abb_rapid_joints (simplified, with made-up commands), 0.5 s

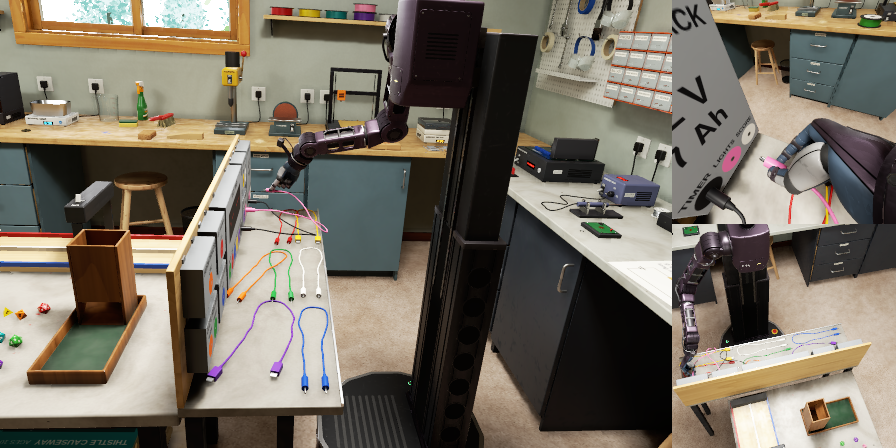R joints -10 32 0 88 8 -50 114, 414 -387 99, 56 30 -77, 4 -94 -34, 1, tips 17 30 104, 13 50 105, 6 38 53, -9 36 47, -18 35 43. Torso joints 872. Base. Camera 355 1162 611, -9 -92 -38, -100 8 6
MoveAbsJ [-10.4,31.7,0.4,88.2,7.7,-50.4,114.1], v10, fine, tool0;
g_MoveTo 0.7;
Set_thumb [16.9,30.3,103.5];
Set_index [13.1,49.7,105.4];
Set_middle [5.6,37.6,53.1];
Set_ring [-8.7,36.3,47.0];
Set_little [-17.9,35.2,42.9];
Set_torso [872.4];
Set_base [0.0,0.0,0.0];

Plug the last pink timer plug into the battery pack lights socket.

MoveAbsJ [-2.2,28.6,-3.3,78.3,5.0,-48.6,115.0], v80, fine, tool0;
g_MoveTo 0.0;
Set_thumb [15.9,35.3,102.5];
Set_index [14.1,42.7,103.5];
Set_middle [5.5,37.6,53.0];
Set_ring [-9.1,36.6,46.5];
Set_little [-18.0,35.0,43.1];
Set_base [0.0,0.1,0.0];
